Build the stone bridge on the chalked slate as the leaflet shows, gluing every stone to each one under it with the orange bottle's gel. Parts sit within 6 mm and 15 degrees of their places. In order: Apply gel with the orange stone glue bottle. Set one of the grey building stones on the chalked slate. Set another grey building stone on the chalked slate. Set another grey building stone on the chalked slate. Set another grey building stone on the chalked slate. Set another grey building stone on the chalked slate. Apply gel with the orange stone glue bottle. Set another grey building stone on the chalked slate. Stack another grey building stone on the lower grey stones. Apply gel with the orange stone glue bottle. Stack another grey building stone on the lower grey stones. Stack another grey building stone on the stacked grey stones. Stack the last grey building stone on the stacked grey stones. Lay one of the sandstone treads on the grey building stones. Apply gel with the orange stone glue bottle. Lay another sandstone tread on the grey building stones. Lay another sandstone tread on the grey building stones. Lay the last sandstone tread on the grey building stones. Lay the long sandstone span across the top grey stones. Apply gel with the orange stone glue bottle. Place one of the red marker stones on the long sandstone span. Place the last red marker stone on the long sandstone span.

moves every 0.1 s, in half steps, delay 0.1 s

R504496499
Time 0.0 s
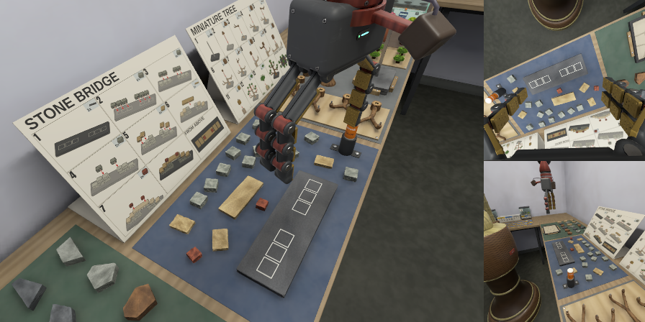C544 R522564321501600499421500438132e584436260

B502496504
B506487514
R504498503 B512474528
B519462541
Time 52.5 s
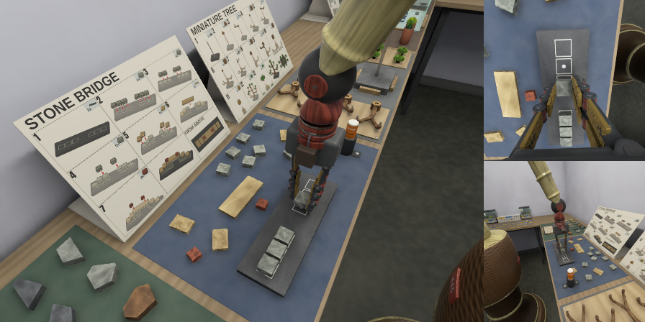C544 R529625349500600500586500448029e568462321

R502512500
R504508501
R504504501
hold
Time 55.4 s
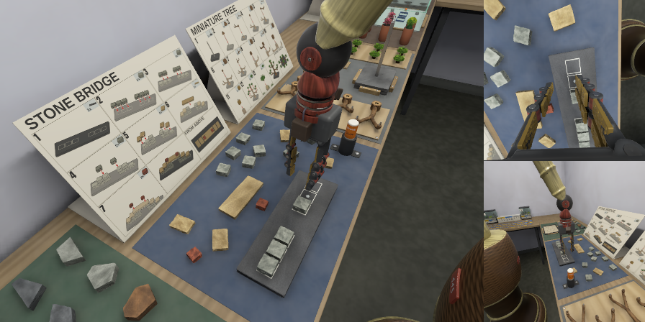C544 R529619367500600500575500433043e572462328

R503514608502526500500
R504512604502526500500
R504510592502522500500
R502510567502518500500
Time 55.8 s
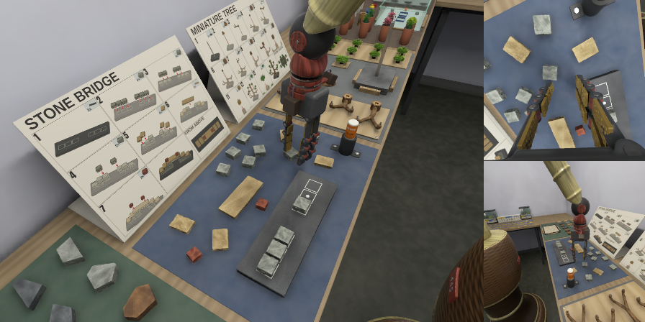C544 R530622387500600499563500422043e572468338

R501510539502512500500
R502504514
R502498502
hold
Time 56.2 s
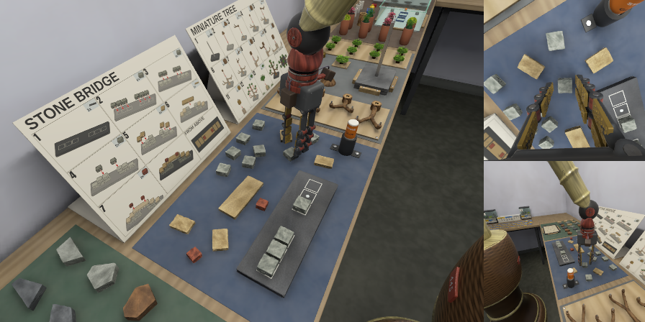C544 R530625395500600500557500418043e572472344

hold
hold
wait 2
R499496496
hold
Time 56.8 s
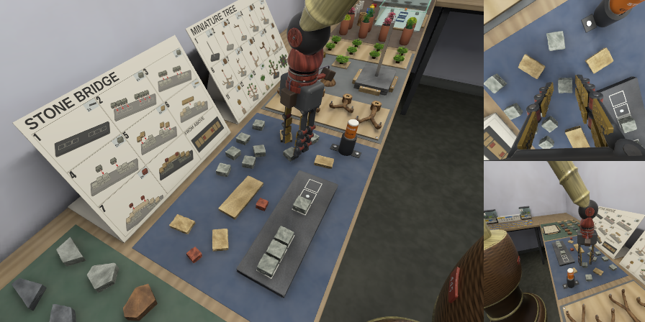C544 R530625394500600500557500418043e572472344

hold
hold
R503514496500502500500
R505528497
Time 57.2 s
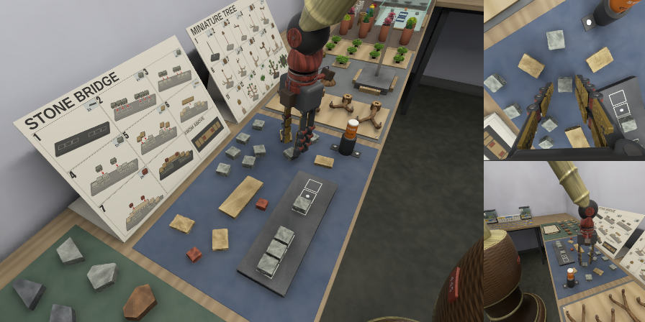C544 R530625394500600500557500418043e572473344

R505530497
R500518498
hold
R502500498
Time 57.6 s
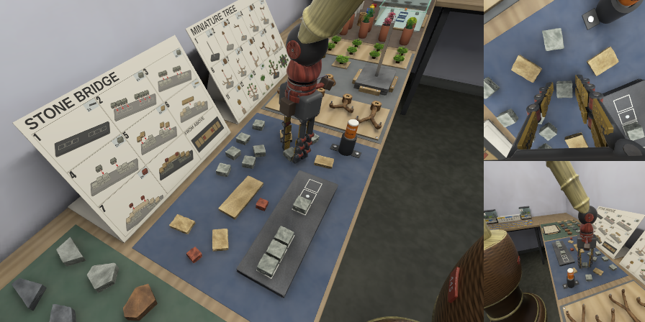C544 R530631394500600500556500417043e571476346

R502496498
hold
R500496498500500500480
hold
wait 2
